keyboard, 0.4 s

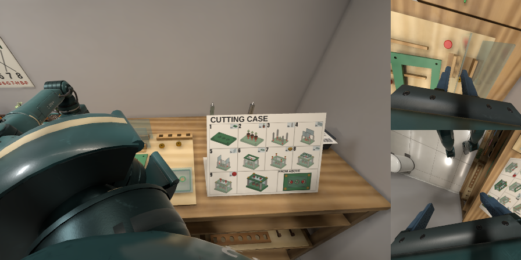R 315 157 -4, 0 100 0, -61 0 80, 110. L -492 426 509, 0 100 1, -5 -1 100, 26. Base. Head 53 38. Camera 540, 0 62 78, 100 0 0

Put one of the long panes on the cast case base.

L> x26
